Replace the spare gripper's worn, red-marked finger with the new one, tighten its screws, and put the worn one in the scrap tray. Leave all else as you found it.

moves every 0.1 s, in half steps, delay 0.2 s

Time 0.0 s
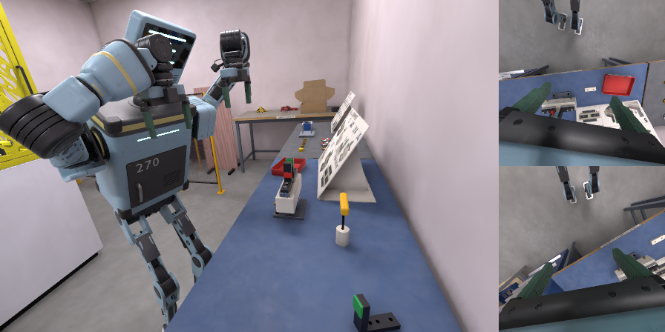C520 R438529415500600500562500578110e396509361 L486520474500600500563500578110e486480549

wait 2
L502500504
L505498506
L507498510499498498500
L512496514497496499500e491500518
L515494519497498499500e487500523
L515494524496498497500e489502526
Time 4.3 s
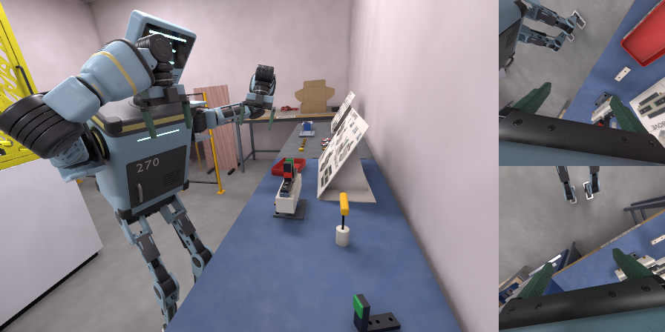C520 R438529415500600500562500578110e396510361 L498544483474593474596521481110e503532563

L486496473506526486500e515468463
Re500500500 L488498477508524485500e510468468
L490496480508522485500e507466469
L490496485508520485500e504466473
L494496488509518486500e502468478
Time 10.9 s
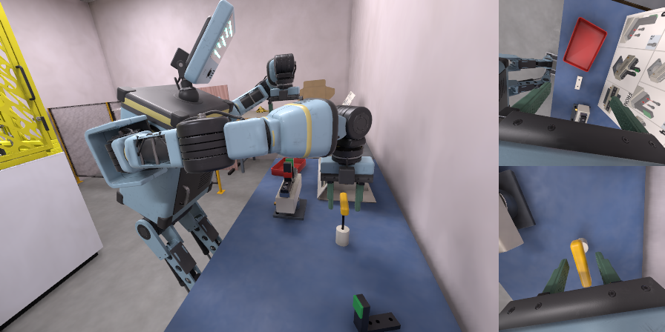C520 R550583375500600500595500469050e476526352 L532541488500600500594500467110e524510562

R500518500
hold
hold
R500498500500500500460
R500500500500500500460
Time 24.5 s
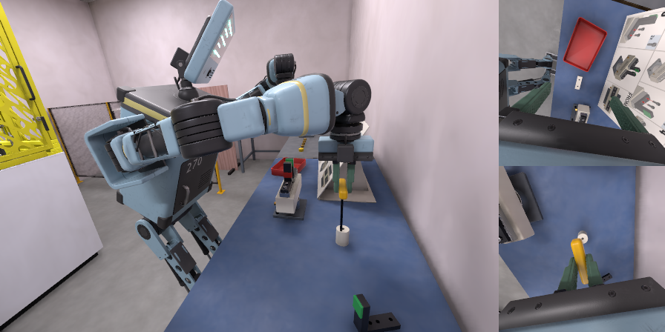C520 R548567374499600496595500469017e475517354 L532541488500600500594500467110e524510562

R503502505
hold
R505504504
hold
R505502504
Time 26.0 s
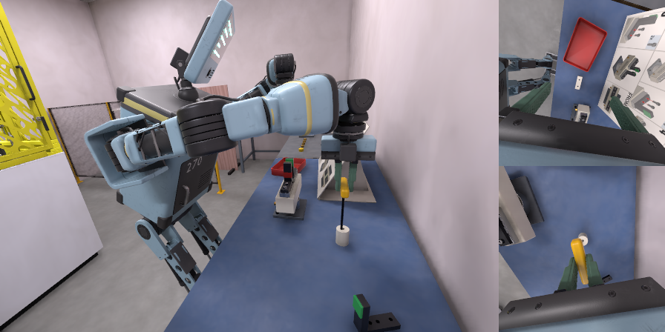C520 R550567375498600497595502469017e477518356 L532541488500600500594500467110e524510562

R502504495
R502504495
R502502495
R502502495
R503504492
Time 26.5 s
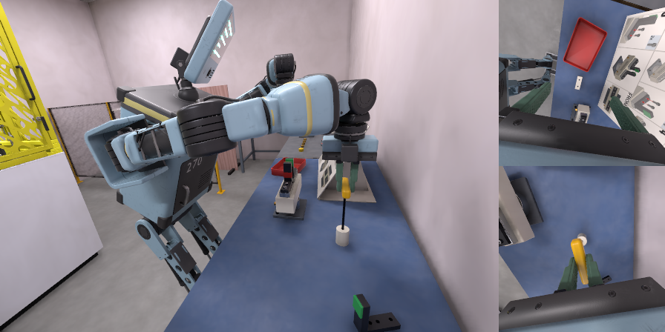C520 R550567375498600498595501469017e477518356 L532541488500600500594500467110e524510562

R501504493
R499504494
hold
R499502494
R498504492
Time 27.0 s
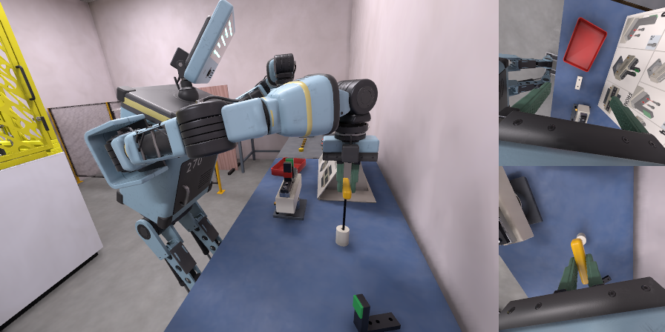C520 R550567374499600499595501469017e477518355 L532541488500600500594500467110e524510562

R497504495
hold
R495502496
hold
R496504497
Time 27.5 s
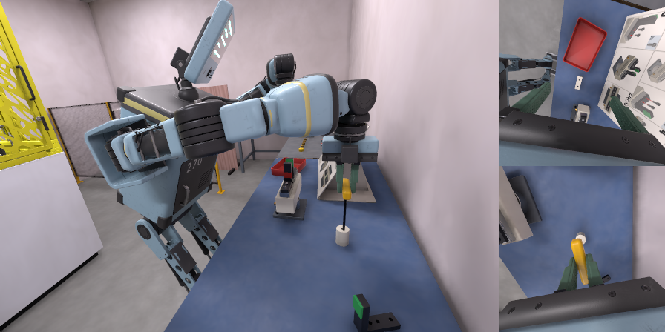C520 R550567373499600498595500469017e476518354 L532541488500600500594500467110e524510562

R495504498
R496504500
R496502500
R496502500
R494504501
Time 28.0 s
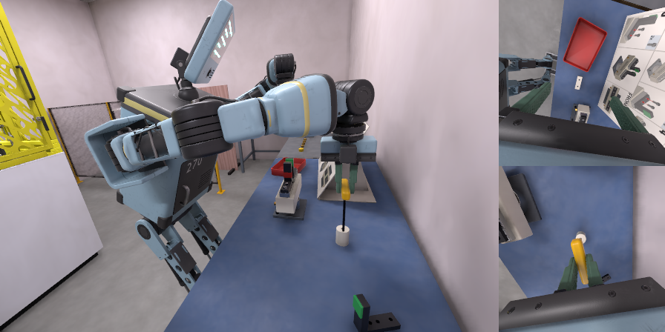C520 R549567373500600498595499469017e475518354 L532541488500600500594500467110e524510562

hold
R495502503
R496502505
R496504505
R498502505
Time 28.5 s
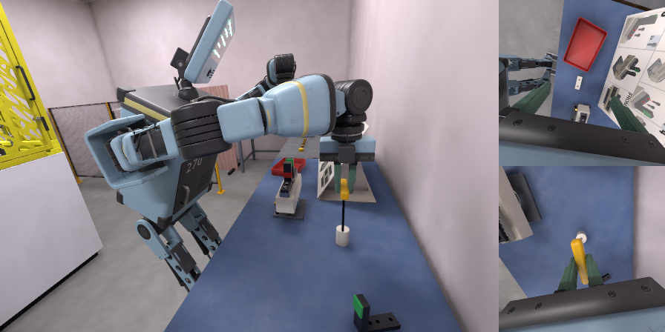C520 R549567373499600497595500469017e475518353 L532541488500600500594500467110e524510562

R499502507
hold
R501504506
R503502505
R504502507
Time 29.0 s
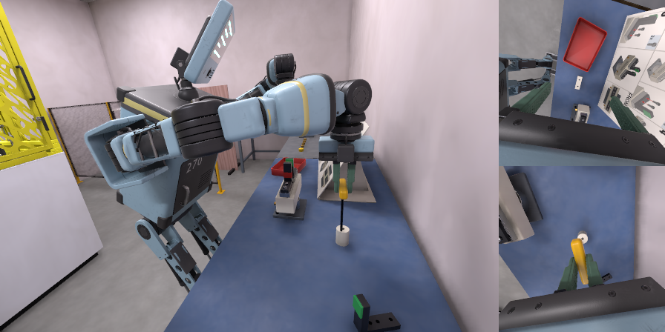C520 R548567374499600496595500469017e476517354 L532541488500600500594500467110e524510562

R504502507
R505502504
R505502502
R506502499
R506502499
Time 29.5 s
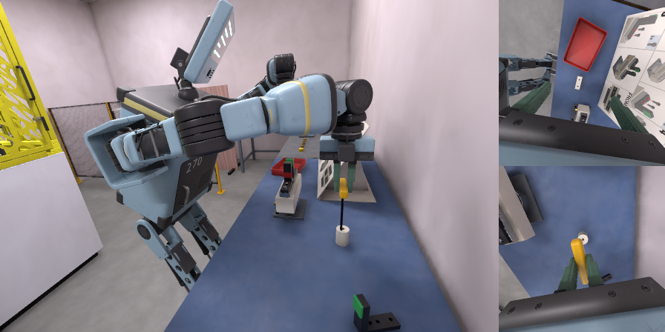C520 R549567375498600496595501469017e477518355 L532541488500600500594500467110e524510562

R504502500501502497500
R502502499501504497500
R504504498
R504502498499498498500
R502502499499492498500
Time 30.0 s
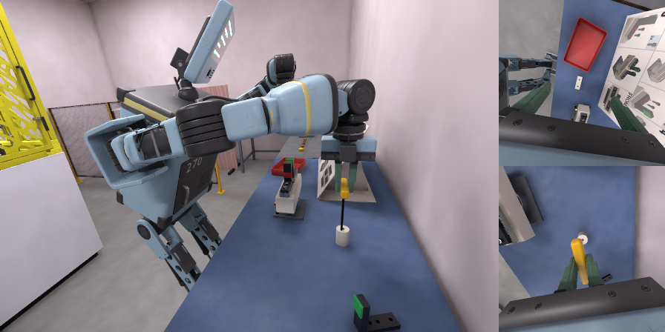C520 R549567374498600498595501468017e477518355 L532541488500600500594500467110e524510562

hold
R503504496499502498500
R501502497499508498500
hold
R501504497499500498500
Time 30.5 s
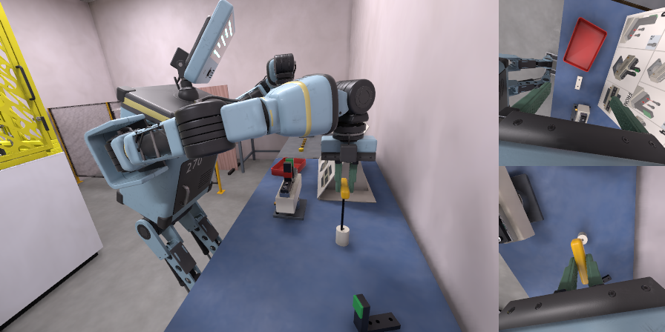C520 R549567374498600498595501469017e476518355 L532541488500600500594500467110e524510562

R500504500500494500500
R500504500498494501500
R502502499498500501500
R500502500500506500500
R500504500
